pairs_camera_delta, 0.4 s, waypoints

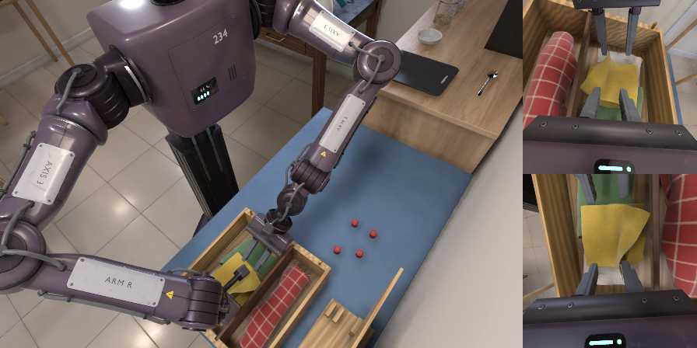R -100 304 808, 3 24 97, 75 64 -18, 38. L -25 231 836, -48 81 33, -76 -57 30, 30. Base. Camera 901, -10 -59 -80

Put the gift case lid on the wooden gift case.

R: position x=-39 y=-16 z=-120 rotation rx=-6.4 ry=+5.9 rz=-4.0 | L: position x=+46 y=-110 z=-36 rotation rx=-1.8 ry=+9.7 rz=-6.0 | base forward=+0 left=+0 turn_left=+0.0
